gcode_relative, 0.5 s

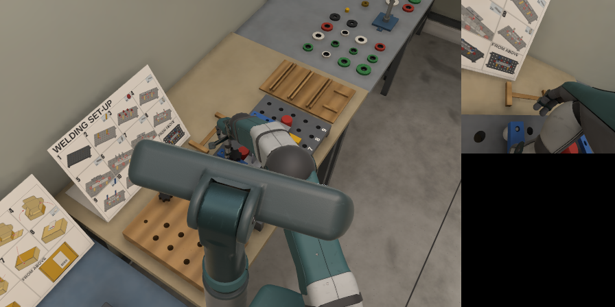R 505 562 932, -1 -1 -100, 64 77 -1, 67, tips 24 3 124, 24 85 126, 6 84 126. Base. Camera -213 67 2050, 50 33 -80, 55 -83 0

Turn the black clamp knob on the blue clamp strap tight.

G91 G1 X18.8 Y-27.4 Z-0.1 A0.3 B0.0 C-2.4 S56.5
M100 (thumb) -6.0 2.3 -0.4
M100 (base) 0.3 0.0 -0.1
